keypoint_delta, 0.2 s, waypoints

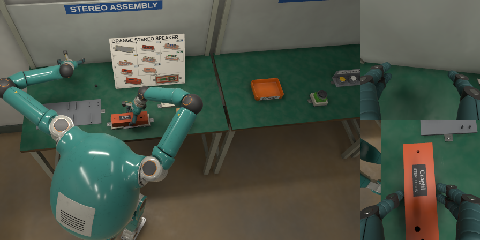R -193 1535 929, -37 93 -4, -14 -2 99, 62, tips 0 -40 145, 12 39 147, -12 39 147. L -548 1464 1253, -16 60 79, 98 -1 20, 112, tips 0 65 146, 12 -65 147, -12 -65 147. Base. Camera 1591, 4 86 51, 100 -5 0

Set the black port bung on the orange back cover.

R504486499498499496498499505t500500500i500500500m500500500 L511499499489516483519515491t500494500i500511500m500511500 B500500500
